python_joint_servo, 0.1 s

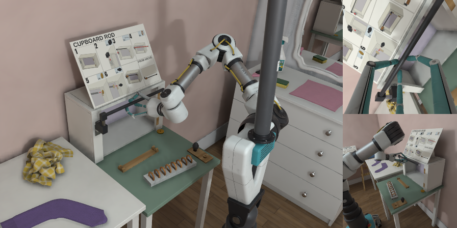R joints 125 24 -113 125 -144 89 114, 655 -56 297, 94 -9 -31, -31 4 -95, 32, tips 0 -10 200, 25 14 199, -25 14 200. Torso joints 265. Base. Camera -282 939 1133, 49 -68 -54, -79 -61 7
arm.servo_j([2.188, 0.426, -1.979, 2.179, -2.508, 1.561, 1.990])
arm.gripper.move(0.032)
arm.move_thumb(0.000, -0.010, 0.200)
arm.move_index(0.025, 0.014, 0.199)
arm.move_middle(-0.025, 0.014, 0.200)
torso.move(0.265)
base.move(0.000, 0.000, 0.000)

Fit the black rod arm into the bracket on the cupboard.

arm.servo_j([2.182, 0.424, -1.982, 2.180, -2.515, 1.566, 1.994])
arm.gripper.move(0.018)
arm.move_thumb(0.000, -0.005, 0.199)
arm.move_index(0.023, 0.010, 0.199)
arm.move_middle(-0.024, 0.010, 0.199)
